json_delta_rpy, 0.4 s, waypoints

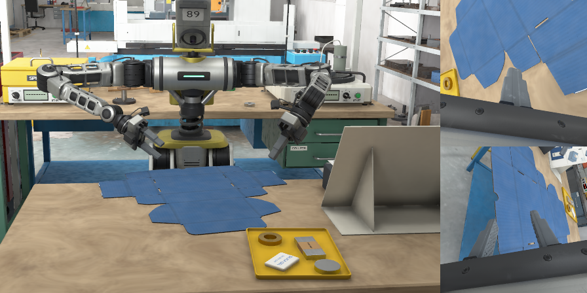R 383 -127 916, 47 75 -46, 55 17 82, 52. L 608 211 959, 29 -58 -76, -70 42 -58, 0. Base. Camera 2269 -108 1433, -96 9 -26, 9 100 2

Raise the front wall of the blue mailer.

{"right": {"position": {"x": -11.9, "y": 6.3, "z": -16.9}, "rotation": {"roll": 4.8, "pitch": -6.6, "yaw": -1.8}}, "left": {"position": {"x": 0.0, "y": 0.1, "z": -0.2}, "rotation": {"roll": 0.1, "pitch": -0.1, "yaw": 0.0}}}
